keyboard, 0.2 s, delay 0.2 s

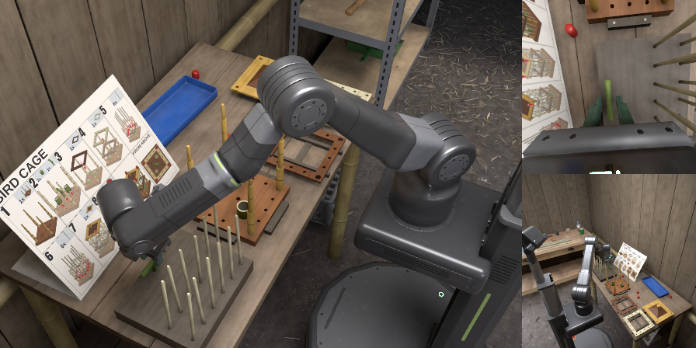R -228 1029 685, 8 98 16, 89 0 -46, 26. Base. Camera 1081, 0 75 67, 100 0 0

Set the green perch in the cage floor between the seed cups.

> f3
